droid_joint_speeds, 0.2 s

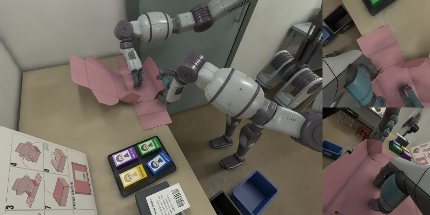R joints 55 20 -27 56 70 -89 -86, 763 -199 824, 0 1 -100, -9 100 1, 40, tips 22 28 153, 30 88 154, 6 89 154. L joints 47 26 -47 97 55 -80 149, 676 -38 895, 21 -87 -45, 7 -45 89, 70, tips 21 -13 153, 30 -104 155, 5 -103 154. Torso joints 551. Base. Camera 892 565 1474, -24 -62 -75, -96 28 7

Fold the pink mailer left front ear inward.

[0.00, -0.01, 0.00, -0.02, 0.00, 0.00, -0.01, 0.65, 0.000, 0.000, 0.000, 0.000, 0.000, 0.000, 0.000, 0.000, 0.000, 0.23, -0.32, -0.14, -0.32, -0.07, -0.24, 0.17, 0.41, 0.000, 0.000, 0.000, 0.000, 0.000, 0.000, 0.000, 0.000, 0.000, 0.003, 0.000, 0.000, 0.00]
